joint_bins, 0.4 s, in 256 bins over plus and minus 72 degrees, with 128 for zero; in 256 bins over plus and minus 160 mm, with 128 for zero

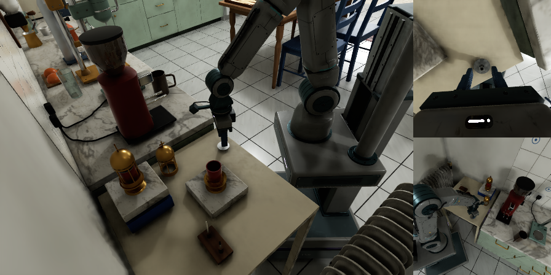R joints 1 9 19 130 -4 40 9, 399 100 844, 0 1 -100, 20 -98 -1, 44. Torso joints 389. Base. Camera 382 726 1441, 9 -73 -68, -100 -3 -9

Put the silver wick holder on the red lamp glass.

127 132 127 130 126 123 130 66 128 128 128 128
